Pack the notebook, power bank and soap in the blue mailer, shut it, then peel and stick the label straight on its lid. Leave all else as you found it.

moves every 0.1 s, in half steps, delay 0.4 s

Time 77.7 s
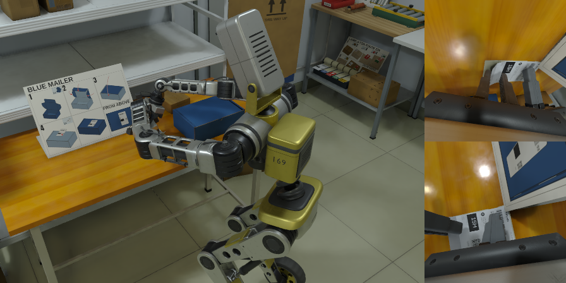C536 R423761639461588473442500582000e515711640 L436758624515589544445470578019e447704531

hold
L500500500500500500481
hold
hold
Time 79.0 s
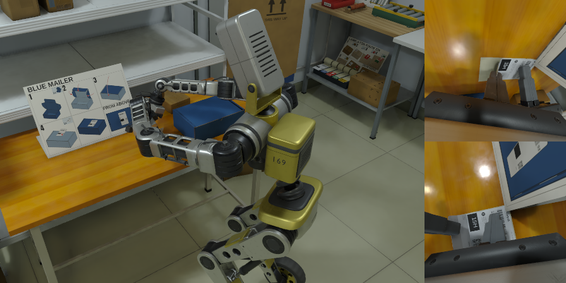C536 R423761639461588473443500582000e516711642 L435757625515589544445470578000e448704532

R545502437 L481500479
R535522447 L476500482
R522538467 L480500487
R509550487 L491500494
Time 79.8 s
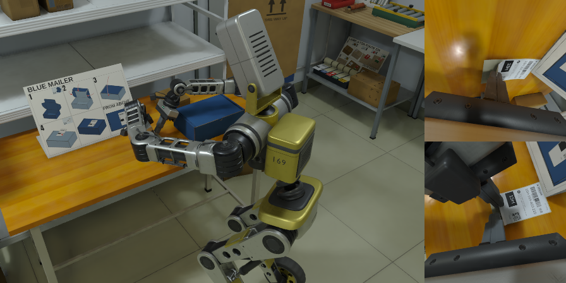C536 R439753619455586474450500586000e533715653 L431757619515588544445470578000e445704526

L499466503504500502500
L498464501505500504500
L498462501509500506500
L498458504513500509500
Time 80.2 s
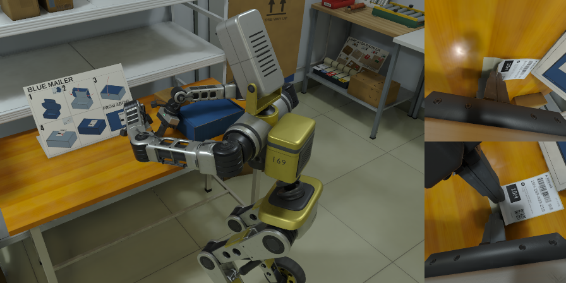C536 R440761619455585474449500586000e534718652 L431756619515589544445470578000e444703526

L496452505520500513500
L494446506529500519500
L494444506530500521500
L497450507528500518500
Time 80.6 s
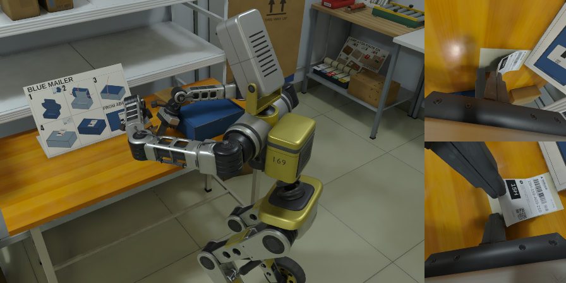C536 R440761619455585474449500586000e534718652 L430748619512587548446465576000e443700523

L499466506520500513500
L498486501
hold
L498500501500500500500
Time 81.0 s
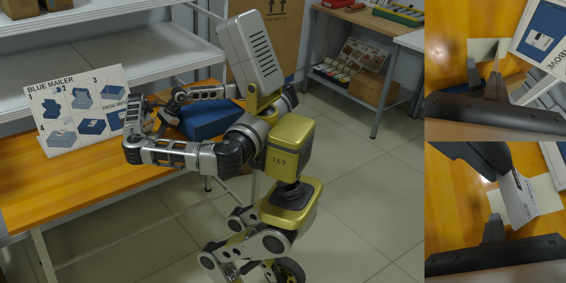C536 R440761619455585474449500586000e534718652 L429736620501577564452444568000e440698514

hold
hold
hold
hold
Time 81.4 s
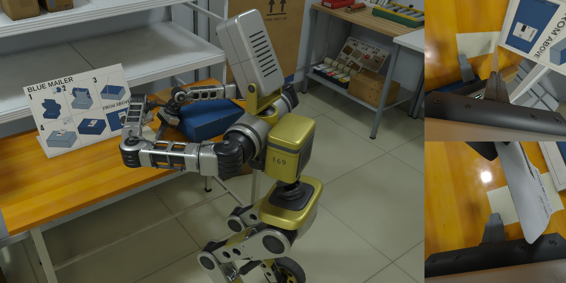C536 R440761619455585474449500586000e534718652 L429732620496571571456436562000e439697510

hold
hold
hold
R506480506502500499500
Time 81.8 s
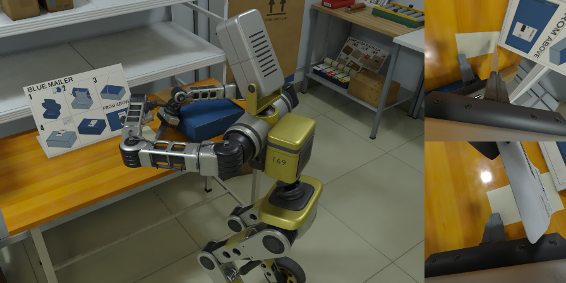C536 R440761619455585474449500586000e534718652 L429732621496571571456435562000e439697510

R516450511503500498500 L503498501501500502500
R540424524506500498500 L518480505508500505500e498486497
R563418538509502496500 L534458512514500510500
R574420545511502495500 L555438519522500516500
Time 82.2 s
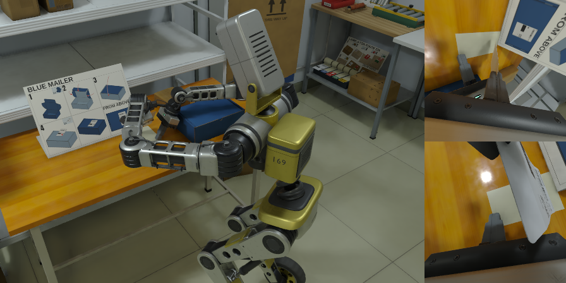C536 R440761619455585474449500586000e534718652 L429732621496571571456435562000e439697510

R579426549511500495500 L571430525526500519500
R584436553506500498500 L587436527522502516500
R590448559501500502510 L598454530516502511500
R597464561498498504508 L603478531510500505500
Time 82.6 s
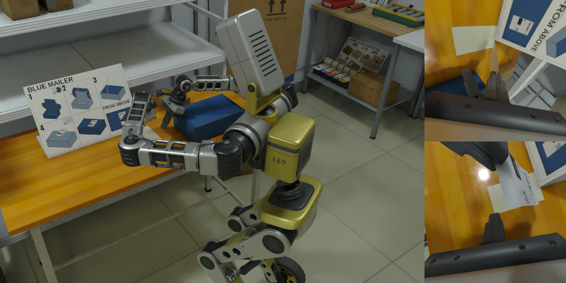C536 R448747624456587478450497586000e540711658 L433727622493567574458430559000e438695509

R598478560493498504500 L608496530e518502562
R598486563492498505500 L609504529
R598488563490498507506 L609506529e535542577
R595488562490500507500 L609506529e546558582
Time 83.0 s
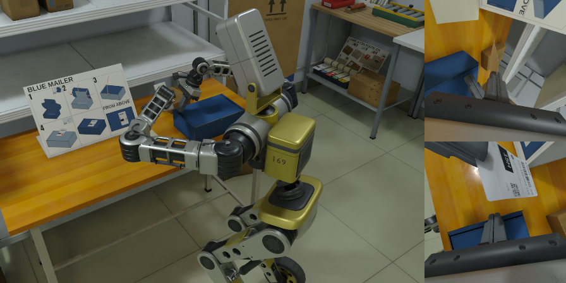C536 R466733636457588483450492587010e557703664 L451714628487552584468417546000e439693512

R586490556494500506500 L607510529e553550578
R552494533498500504500 L591518522497500499500
R518498512498500501500 L572530513496500498500
R509504513496500500500 L544546502492500495500
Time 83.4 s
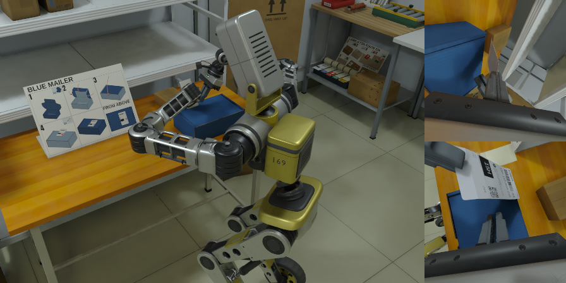C536 R488729650453585477450495586012e584699664 L475714635486551585469416545000e445697528

R510508520497500502503 L525556494489500490500
R490512511497500502500 L516558492485502488500
R468514499 L506554491482502488500
R460514493500500500500 L503544493475500483500e501500502
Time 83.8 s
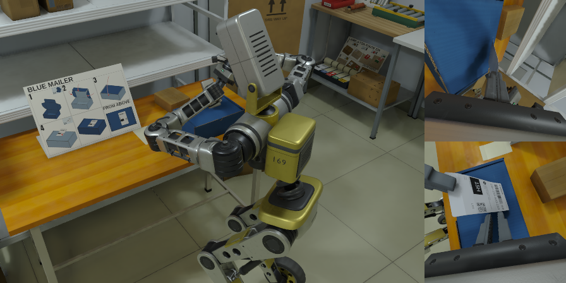C536 R500727658450583475450496586012e598693659 L495718640486552584468417546000e455704542

R459514491 L503536493466500477500
R461514492 L502530496462500474500
R467512493 L502528496465500475500
R481506496 L502516496480500484500
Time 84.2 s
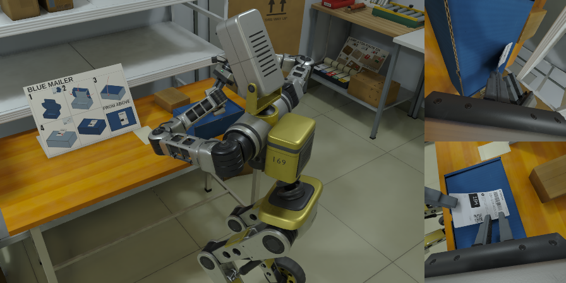C536 R498730660449581472450498586015e596694660 L500730638491562578462425555000e457710543

R492502498
hold
hold
hold
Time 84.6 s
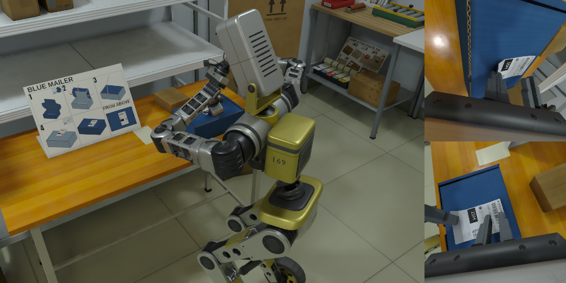C536 R490733658449582473450498586015e588698662 L500737637504580559450450571000e459709546

hold
R502518499 L500506500
R503536498499500498500 L500510500498500501500
R503536501
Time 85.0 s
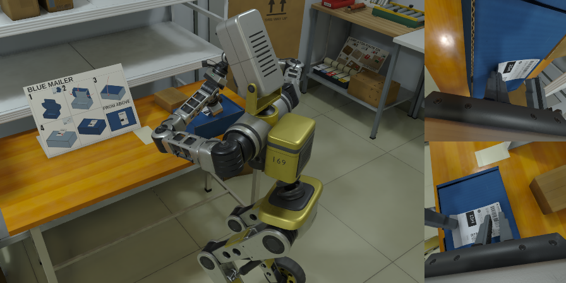C536 R489733658449582473450497586015e587699663 L500738637506582557449453572000e459709546

R501526502 L498504501500500500512
R500514500
R500512500
hold
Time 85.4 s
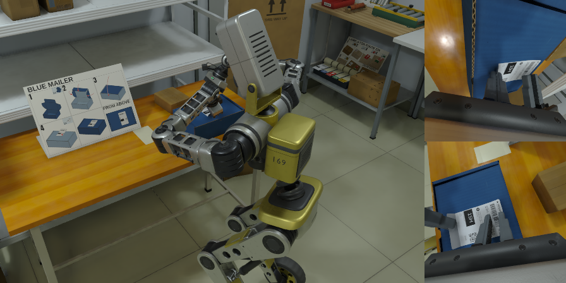C536 R489738658450582472450498586015e588699663 L500739637506582557449453572000e460709546

L503504498
L508496490
R500510500 L511486481
R500502500 L502478473504500502500
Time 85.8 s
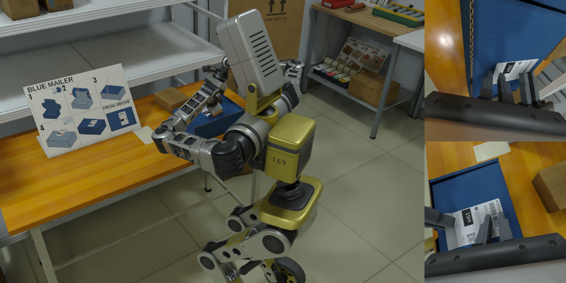C536 R489739658449581473450497586015e588700662 L500739637506581558449453572011e459709546

R501492497 L486476464510500508500
R510482486 L466468448518502512500
R519476471 L451460434522502516526
R530484454501500502500 L434462431518500512500
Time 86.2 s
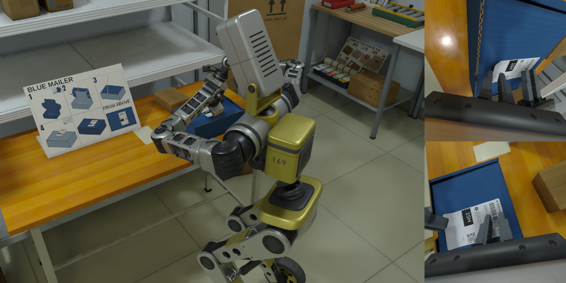C536 R489739658449581472450498586015e588700662 L501737634506581558449453572012e459709545

R540496443502500503500 L423468433512500507540e448488405
R544502439504500502500 L416472435505500504531e456488402
R540506441 L412472438502500503540e466490403
R528514458 L414476441501500502528e474490405
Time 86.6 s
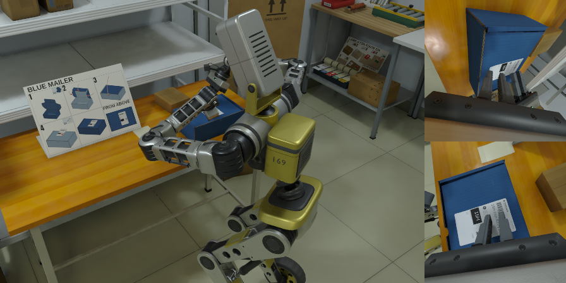C536 R491736655449582473450498586015e590698662 L495730624499574567454440566012e450709534

R515522476500500500500 L423478447503500501518e483492411
R508524490 L439484461
R503522498 L458490472
R500514500 L479496485
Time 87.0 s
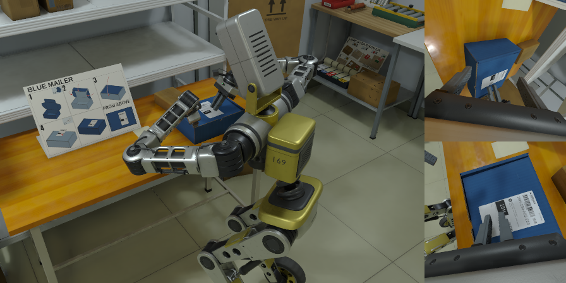C536 R500736642448582475450495586015e601692658 L477724609496570571457435562092e441707513

hold
hold
R500508500 L499500503
R500500500
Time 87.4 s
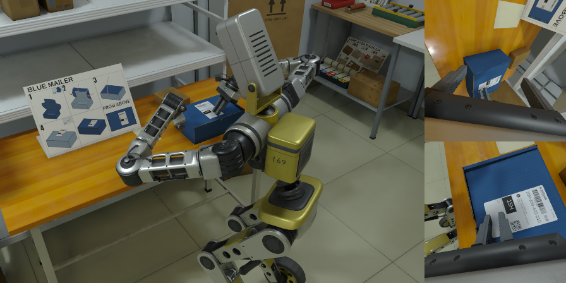C536 R503740639447581475450494587015e603690657 L463719599496569572457433561110e438705497

R499492503
R490490514
R481492526499500498500
R477496531497500499500
R477498531497500499500
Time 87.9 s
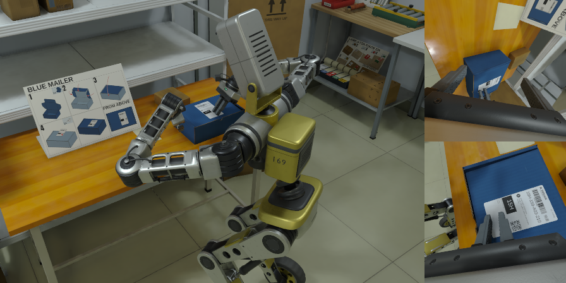C536 R503740639448581475450495587015e603690657 L462720599496569572457434561110e438705496

R481500529
R485504524
R490510514
R496516505
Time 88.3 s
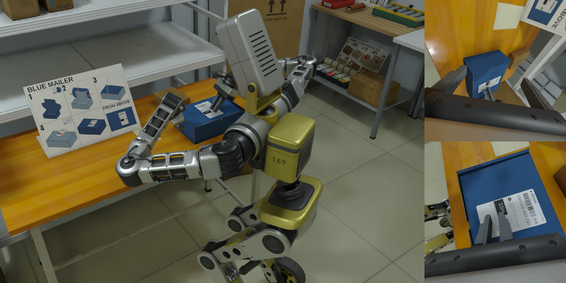C536 R499738643448582474450496587015e600693658 L462719599496569572457434561110e438705497

R500512500
hold
hold
hold
